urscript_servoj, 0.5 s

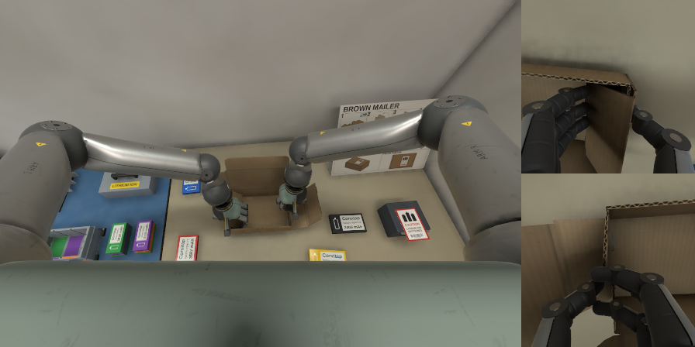R joints 76 22 -118 98 -60 -18 71, 418 -109 64, 0 -2 -100, -6 100 -2, 15, tips 0 -14 145, 23 -10 130, 0 18 147, -23 -13 129. L joints 68 30 -114 105 -55 -25 73, 368 101 50, -1 -9 -100, -6 99 -9, 44, tips 0 31 145, 23 -31 146, 0 -31 146, -23 -31 146. Torso joints 903. Base. Head 0 60. Camera 121 1 812, 50 0 -87, 0 -100 0
servoj([1.3234, 0.3904, -2.0631, 1.7145, -1.0399, -0.3134, 1.2372]) # right
rq_move(225) # right
set_thumb([0.000, -0.014, 0.145]) # right
set_index([0.023, -0.010, 0.130]) # right
set_middle([0.000, 0.018, 0.147]) # right
set_ring([-0.023, -0.013, 0.129]) # right
servoj([1.1920, 0.5192, -1.9865, 1.8412, -0.9626, -0.4384, 1.2814]) # left
rq_move(165) # left
set_thumb([0.000, 0.031, 0.145]) # left
set_index([0.023, -0.031, 0.146]) # left
set_middle([0.000, -0.031, 0.146]) # left
set_ring([-0.023, -0.031, 0.146]) # left
set_torso([0.903])
set_base([0.000, 0.000, 0.0000])
set_head([0.0011, 1.0463])

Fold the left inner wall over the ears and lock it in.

servoj([1.3048, 0.3814, -2.0731, 1.6908, -1.0312, -0.3080, 1.2261]) # right
rq_move(224) # right
set_index([0.023, -0.002, 0.136]) # right
set_middle([0.000, 0.019, 0.147]) # right
set_ring([-0.023, -0.004, 0.136]) # right
servoj([1.1898, 0.4257, -2.0286, 1.7957, -1.0364, -0.5048, 1.3785]) # left
rq_move(175) # left
set_thumb([0.000, 0.028, 0.144]) # left
set_middle([0.000, -0.030, 0.147]) # left
set_base([0.000, 0.000, 0.0004])
